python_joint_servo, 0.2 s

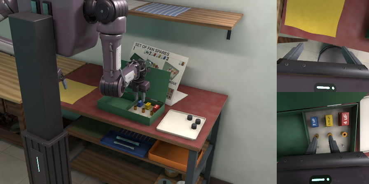R joints -5 3 -16 90 4 -74 11, 442 -142 872, 17 0 -98, 1 -100 0, 32. L joints -55 37 -5 125 0 -49 49, 244 287 917, 35 8 -93, 22 -98 0, 110. Torso joints 938. Base. Camera -855 -900 1702, 76 45 -46, 52 -85 3
right.servo_j([-0.095, 0.053, -0.275, 1.564, 0.073, -1.286, 0.196])
right.gripper.move(0.032)
left.servo_j([-0.966, 0.654, -0.085, 2.180, 0.000, -0.848, 0.862])
left.gripper.move(0.110)
torso.move(0.938)
base.move(0.000, 0.000, 0.000)

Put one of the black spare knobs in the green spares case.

right.servo_j([-0.112, 0.039, -0.122, 1.570, 0.003, -1.280, 0.146])
right.gripper.move(0.050)
left.servo_j([-0.965, 0.653, -0.085, 2.180, -0.002, -0.849, 0.863])
